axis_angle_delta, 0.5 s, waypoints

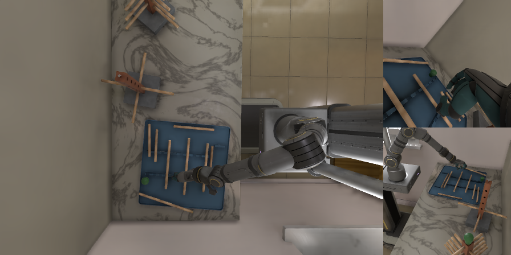R 540 190 139, 21 3 -98, 97 12 21, 10, tips 15 23 90, 14 56 91, 5 36 63. Base. Camera 519 -45 1106, -3 3 -100, -100 0 3

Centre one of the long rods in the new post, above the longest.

position: 1.3 11.9 -3.8; rotation: -0.21 -0.11 0.97 36.0; thumb: 0.0 -0.1 0.0; index: 0.0 0.0 0.0; middle: 0.0 0.0 0.1
base: 0.0 0.0 0.0
